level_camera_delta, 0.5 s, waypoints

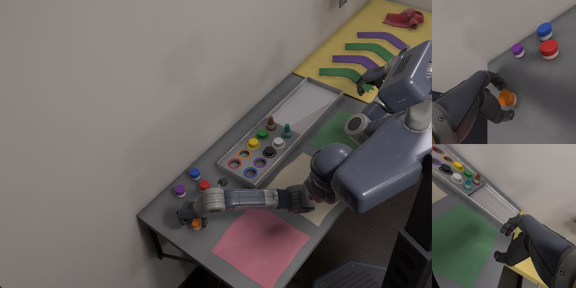R 469 1227 1377, 0 100 0, -79 0 62, 46, tips 15 16 124, 24 77 125, 7 77 125, -10 40 66, -22 39 59. L -222 1370 936, 0 100 0, 87 0 -49, 57, tips 14 -11 124, 24 -83 125, 6 -83 125, -10 -40 66, -22 -39 59. Base. Camera 2207, -8 72 69, 99 11 0

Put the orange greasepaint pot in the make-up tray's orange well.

R500500500500500500501t500499500i500500500r500500500l500500499 L500500500500500500488t500494500i500507500m500507500r500500500l500500499 B500500500
